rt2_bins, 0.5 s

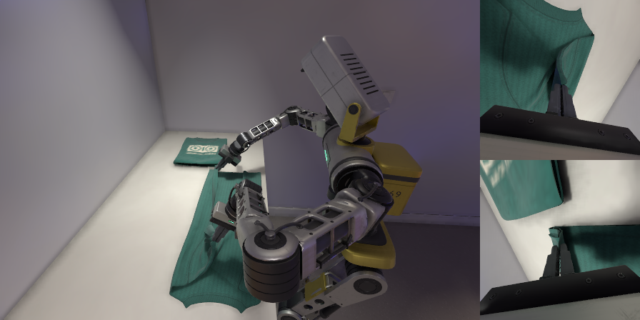R 567 -284 51, 62 10 -78, -77 -14 -62, 4. L 419 200 104, 45 8 -89, 88 15 46, 2. Base. Camera 245 683 685, 18 -85 -50, -98 -22 2

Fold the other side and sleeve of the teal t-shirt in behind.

0 119 127 117 131 111 128 249 104 124 91 134 95 128 253 128 128 128
